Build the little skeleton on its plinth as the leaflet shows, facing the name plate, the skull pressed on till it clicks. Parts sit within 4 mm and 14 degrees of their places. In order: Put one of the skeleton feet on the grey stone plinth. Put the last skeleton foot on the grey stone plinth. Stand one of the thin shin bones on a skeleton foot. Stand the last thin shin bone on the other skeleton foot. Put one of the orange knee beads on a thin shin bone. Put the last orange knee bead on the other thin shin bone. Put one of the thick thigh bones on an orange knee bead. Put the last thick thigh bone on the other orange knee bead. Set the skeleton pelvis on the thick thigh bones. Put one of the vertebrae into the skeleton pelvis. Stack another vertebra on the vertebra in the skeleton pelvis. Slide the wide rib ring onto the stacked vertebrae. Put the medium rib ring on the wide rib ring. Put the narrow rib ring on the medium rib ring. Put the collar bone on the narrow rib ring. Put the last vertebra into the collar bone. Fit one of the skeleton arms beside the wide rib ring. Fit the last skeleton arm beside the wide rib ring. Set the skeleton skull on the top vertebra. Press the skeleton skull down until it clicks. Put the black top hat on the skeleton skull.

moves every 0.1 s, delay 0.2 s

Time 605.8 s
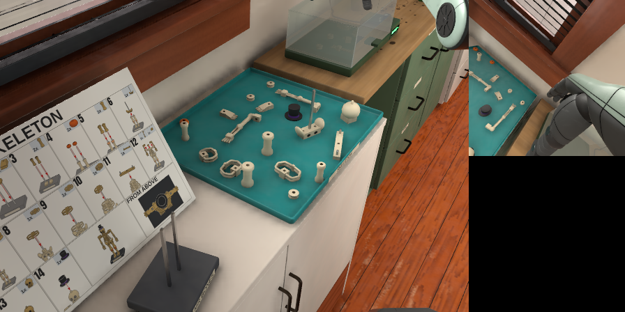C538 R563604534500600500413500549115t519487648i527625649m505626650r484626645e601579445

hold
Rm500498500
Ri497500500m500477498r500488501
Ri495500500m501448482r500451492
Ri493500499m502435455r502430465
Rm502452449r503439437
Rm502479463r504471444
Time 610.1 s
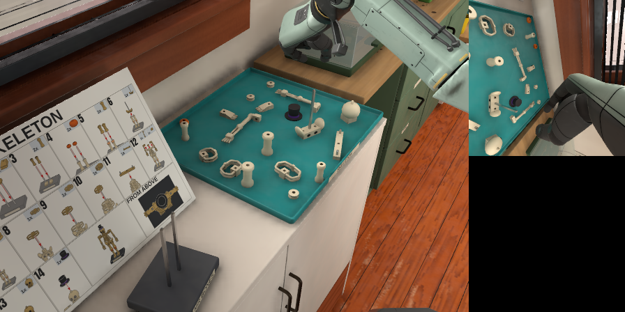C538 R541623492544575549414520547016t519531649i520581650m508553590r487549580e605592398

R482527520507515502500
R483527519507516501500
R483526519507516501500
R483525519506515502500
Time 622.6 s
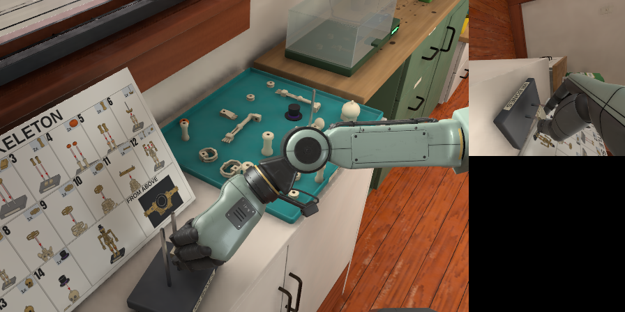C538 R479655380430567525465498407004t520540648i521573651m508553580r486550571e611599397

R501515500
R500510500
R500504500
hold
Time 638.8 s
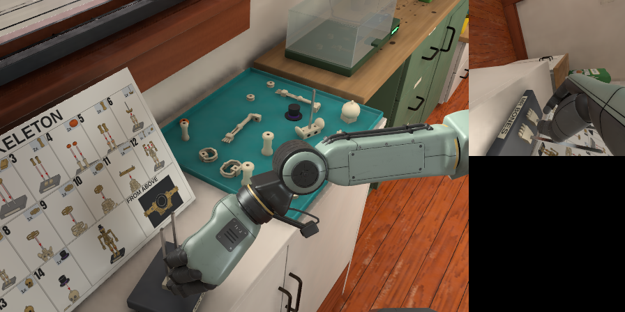C538 R479655370437573526459497409010t520537648i520578650m508554576r487552568e608599397

Rm500499508r500499507
Rm500501505
R501499500t500498500i500501500r500498505
R504496502499501499500m500500503
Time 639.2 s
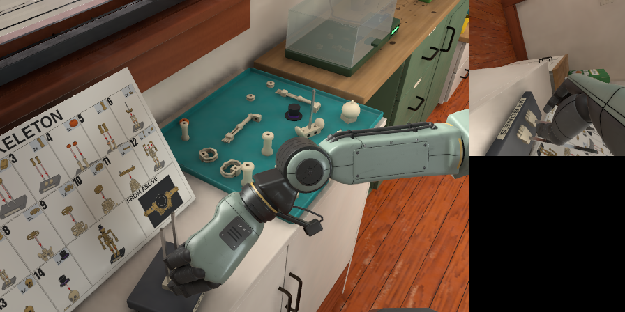C538 R479655370437573526459497409014t520533648i520580650m508553585r487550577e608599397

R508492505497503498500i500501500m499499503
R512489514495505496500m499500502
R516488525494506494500m500500502
R518489535492508493500m500500501
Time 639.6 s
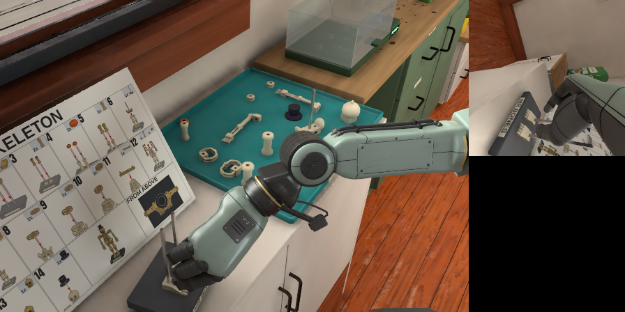C538 R483652373441577525455494411016t520532648i520581650m508553589r487548579e612599398

R519490541490510491500
R520491544490511490500
R523494544491511490500
R525495544491511491500
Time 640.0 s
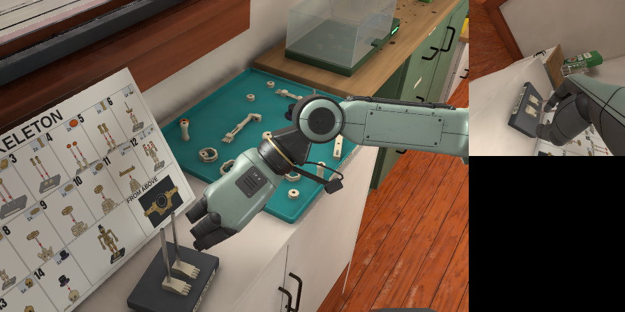C538 R492647390454587520442489419016t520532648i520581650m508553589r487548579e617598396

R526495543490511491500
R529497542490511490500
R531498541490511489500
R532499540491511489500
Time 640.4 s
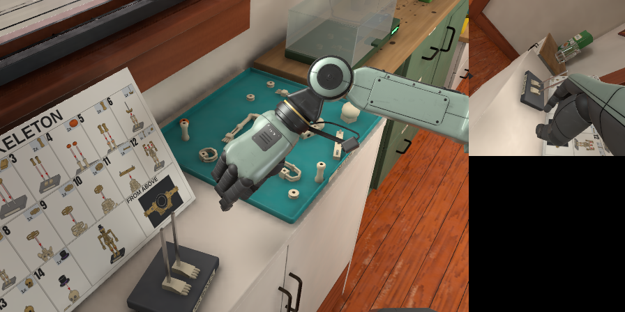C538 R504645408469594512429485431016t520532648i520581650m508552589r487548579e619598392

R533499538491511490500
R535500537490510490500
R536501536490510490500
R537503535490511489500
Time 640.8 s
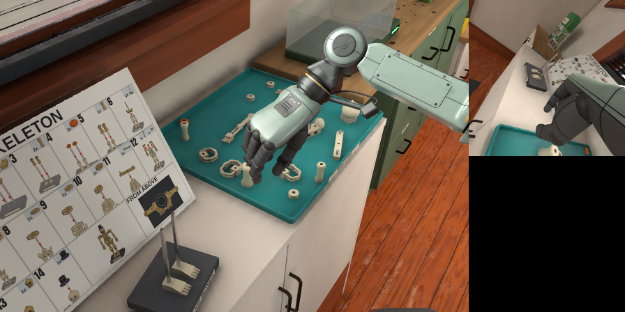C538 R519645425484599501417487446016t520532648i520581650m508552589r487548579e616598389

R538503534490511489500
R538504532491510489500
R537506529491509490500
R532507525492508491500
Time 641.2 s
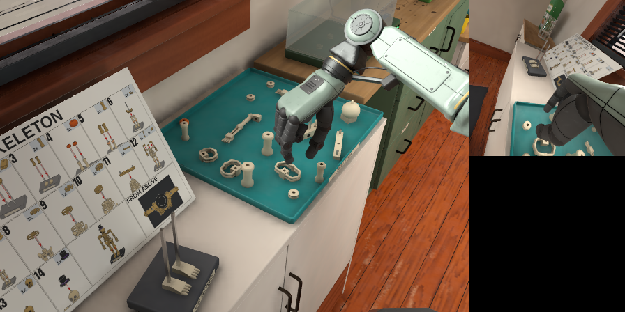C538 R536646439497599486408492462016t520532648i520581650m508552589r487548579e610598391

R526508520494507492500
R516509513496505494500
R509508507497503496500
R504505503
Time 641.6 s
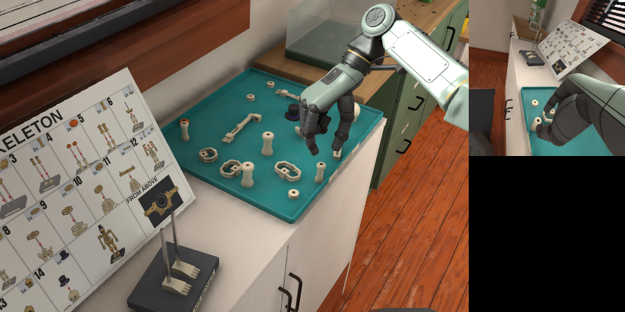C538 R548649447505597476404498472016t520532648i520581650m508552589r487548579e607599395

hold
hold
hold
R494503496
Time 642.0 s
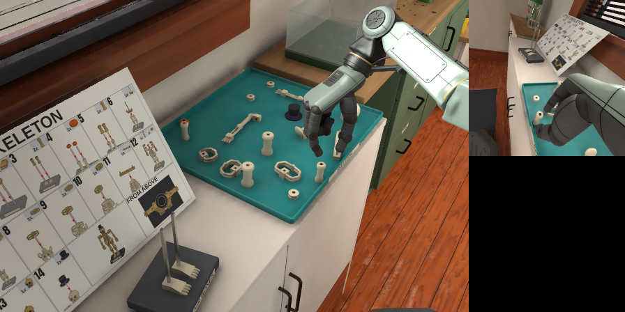C538 R549651448506597475404499473016t520532648i520581650m508552589r487548579e607599396

R490506492
R490512492
R492516493
R496514496500500500500
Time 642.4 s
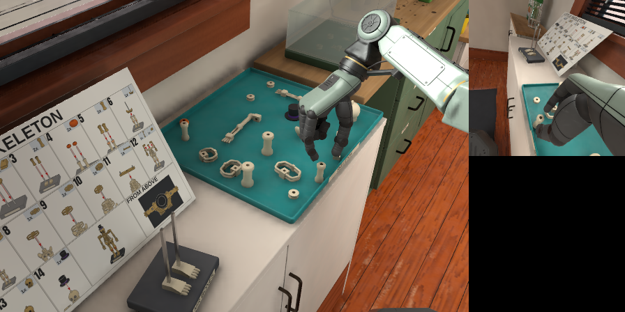C538 R546654445507597475404500473016t520532648i520581650m508552589r487548579e607599395

R499511499
hold
hold
R500500500
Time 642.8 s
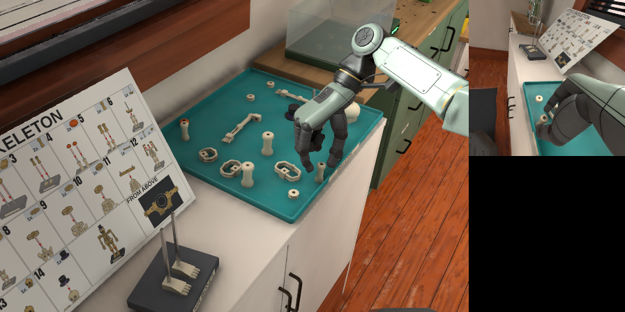C538 R545659444507597475404500473016t520532648i520581650m508552589r487548579e607599395

hold
Ri500498500
Rt500504501i501494500
hold
Ri500494500
Rt499506500i500494500
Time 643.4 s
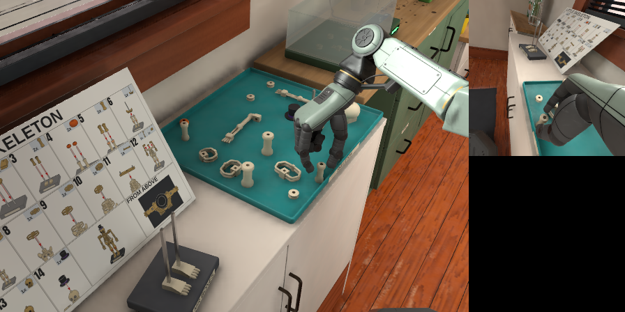C538 R545659444507597475404500473013t520533649i521578650m508552589r487548579e608599395

Rt499506500i500495500
Rt500506500i501494500
Rt501503499i501496499
Rt501507497i501492497m500500498r500500498
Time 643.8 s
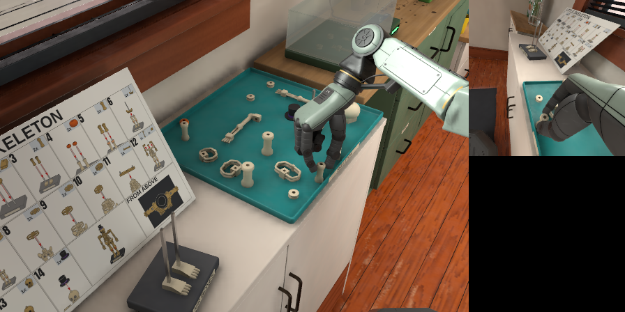C538 R545659444507597475404500473006t519538650i521573651m508552589r487548579e608599395

Rt501511496i501489496m500500496r500500496
R500499500
R500495500t502512497i502490497m500500496r500500496
R500490500t502511497m500500496r500500497
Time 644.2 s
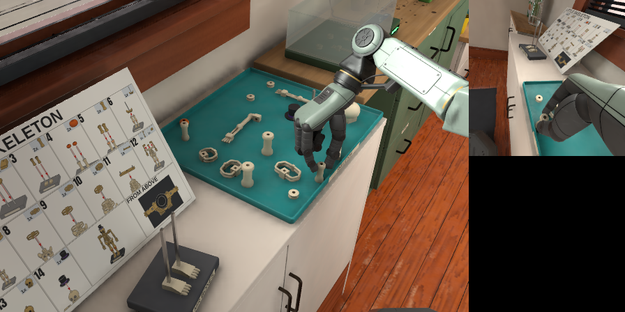C538 R545659444507597475404500473004t519538649i521571650m508553587r487548577e608599395

R500485500m500500496r500500497
R500483500m500500496r500501497
R500486500
R500490500m500500496r500501497
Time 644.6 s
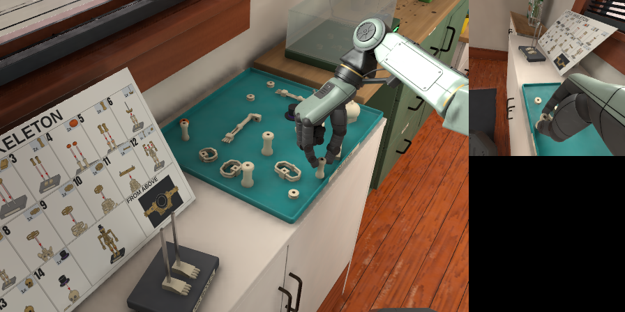C538 R545653444507597475404500473004t519539649i522571650m508553582r487549573e608599395

R500495500
Rm500500497r500501497
Rm500501497
hold
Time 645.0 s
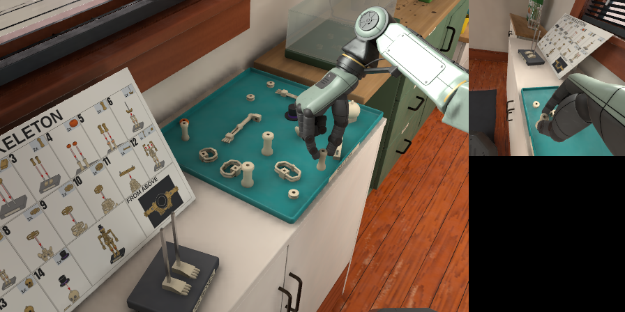C538 R545650444507597475404500473004t519539649i522571650m508553578r487550569e608599395

R500499500r500501499
R498494498500502500500
R495488496500503500500
R490483491500505500500
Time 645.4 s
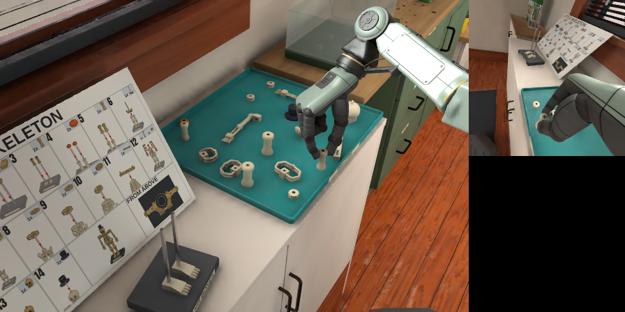C538 R544649444507597475403500474005t519539649i522571650m508554576r487551567e608599395

R483479485500507500500
R476477479500509500500t503511498
R471476475500511500500
R468477472500512501500
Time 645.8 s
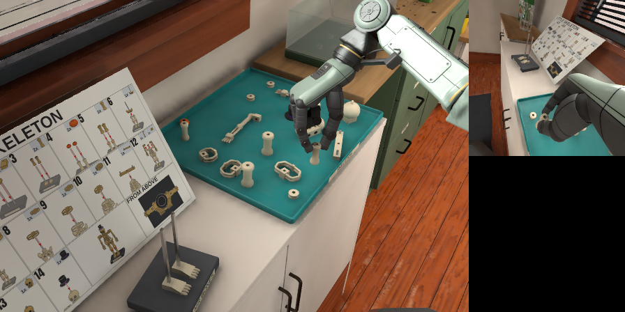C538 R537640438505597475401501484005t519539649i522571650m508554576r487551567e611598391

R467478471500512501500
R466479471500512501500
R465479471500512502500
R466481470499511502500
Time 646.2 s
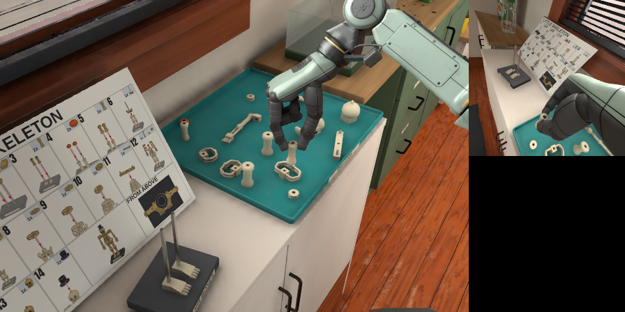C538 R522630425500597475400501502005t520539649i522571650m508554576r487551567e616598389

R466483471499511501500
R466483471500511501500
R466484471500511501500
R465485470500512501500
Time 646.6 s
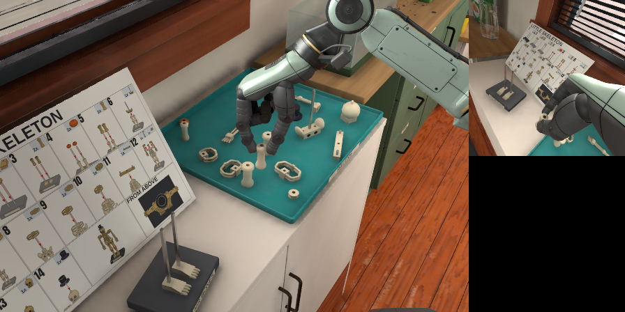C538 R507622412495597476402500519005t520539649i522571650m508554576r487551567e615598394

R464486469500512501500
R464488469500511501500
R466490470499511501500
R470493474499509501500
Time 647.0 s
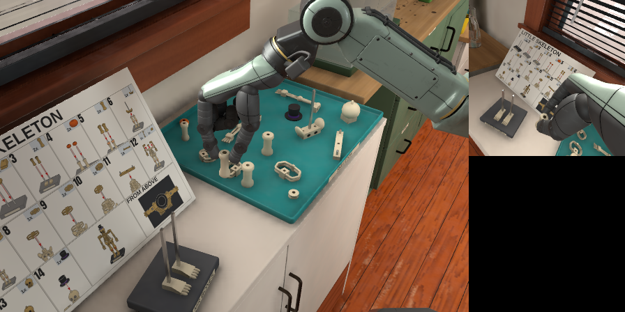C538 R491616398491597477407499536005t520539649i522571650m508554576r487551567e604599397

R475497478500508501500
R482502485500506501500
R490505491500503501500
R496504496
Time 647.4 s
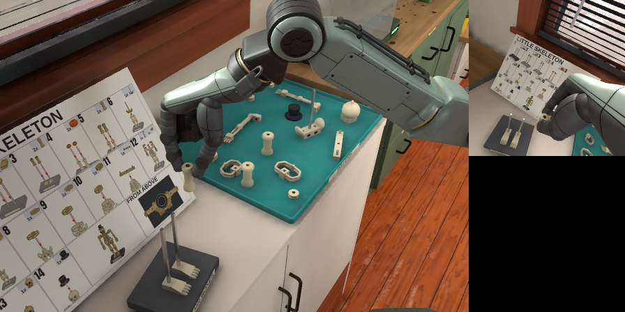C538 R480615388487597479412499548005t520539649i522571650m508554576r487551567e594598396

hold
hold
R497501495500501500500
R494501490500501499500
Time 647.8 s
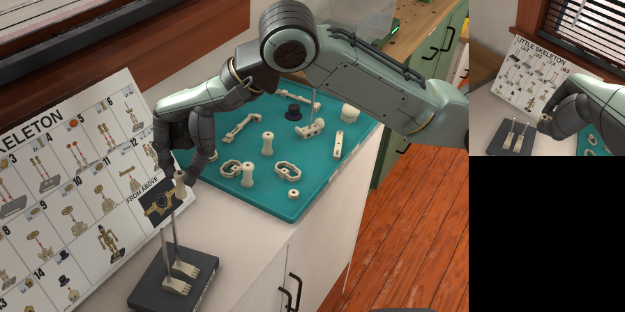C538 R479616387486597479413498549005t520539649i522571650m508554576r487551567e593598396

R493502488
R493503489500500499500
R496503493
R498503496
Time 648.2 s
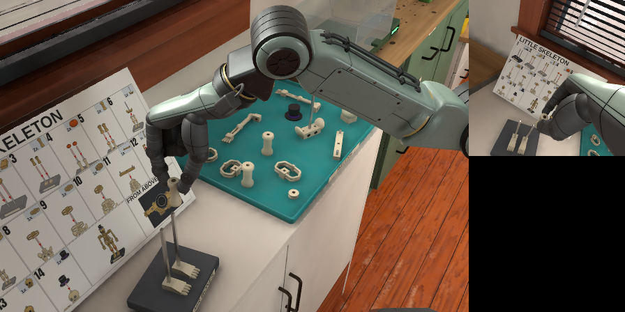C538 R476617383487597479413499549005t520539649i522571650m508554576r487551567e590597395

R499504499499500500500
R499504500
R500504500
R500504500
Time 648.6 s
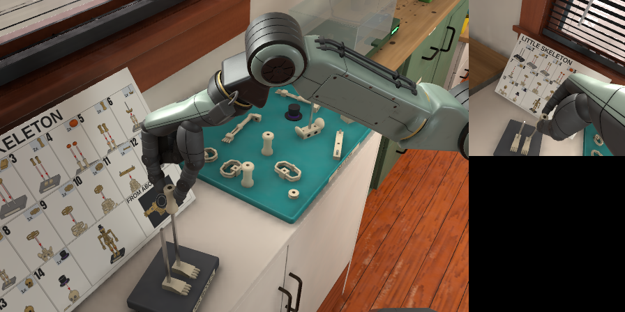C538 R476618382488597478413500549005t520539649i522571650m508554576r487551567e590597395

R500504500
R500504500
hold
hold
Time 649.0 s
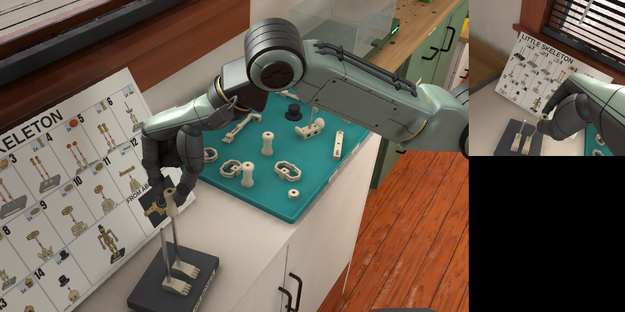C538 R475620382488597478413500549005t520539649i522571650m508554576r487551567e590597395

hold
R501504500
R501509500
R500515500
R500518500
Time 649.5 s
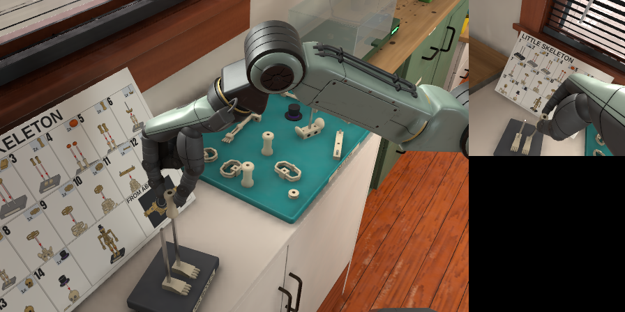C538 R476622382488597478413500549005t520539649i522571650m508554576r487551567e591597395

R500520500
R500520500
R500521500
R500521500
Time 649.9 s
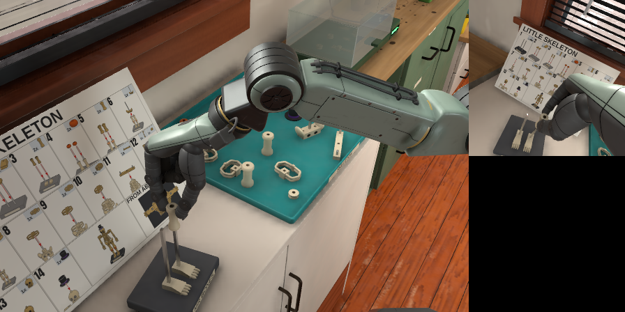C538 R476630381488597478413500549005t520539649i522571650m508554576r487551567e593598395

R500521500
R501520500
R501520501
R500520501
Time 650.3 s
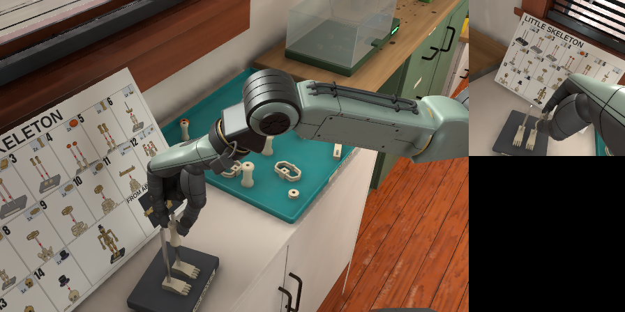C538 R476639381488597478413500549005t520539649i522571650m508554576r487551567e595598395

R499519500t503511497i501490497
R500518500
R500513500
R500508500
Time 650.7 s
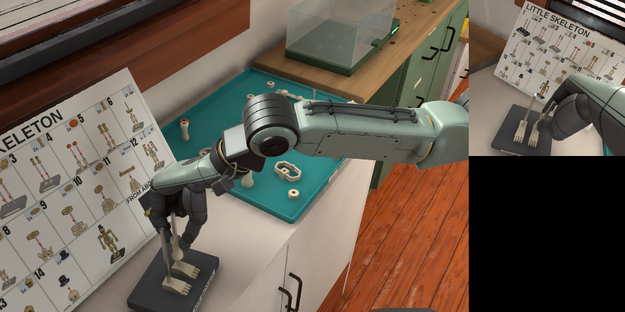C538 R476648382488597478413500549005t521539649i522571650m508554576r487551567e596598396

R500503500
hold
hold
Rt501506498i501495498
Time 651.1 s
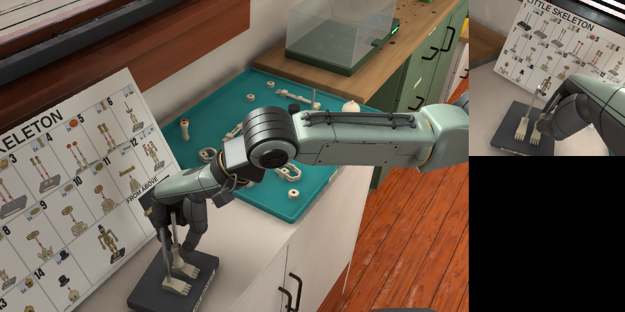C538 R476651382488597478413500549005t521539649i521571650m508554575r487551567e596598396

R500499500t499500500i500500501
Rt500499500i500501500
R500498500
R501494501t501499500i500501499
